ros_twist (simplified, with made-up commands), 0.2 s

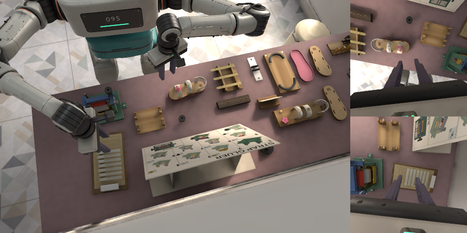R 541 -86 142, 3 13 -99, 100 0 3, 42. L 310 165 157, 0 -1 -100, 44 -90 1, 38. Base. Camera 776 85 999, -32 9 -94, 16 99 4

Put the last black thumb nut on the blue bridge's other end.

right_twist: {linear: {x: -0.082, y: 0.270, z: -0.034}, angular: {x: 0.25, y: -0.02, z: -0.16}}
right_gripper: {position: 0.042}
left_twist: {linear: {x: -0.032, y: 0.278, z: -0.037}, angular: {x: 0.00, y: 0.00, z: 0.81}}
left_gripper: {position: 0.038}
cmd_vel: {linear: {x: 0.000, y: 0.000}, angular: {z: 0.00}}
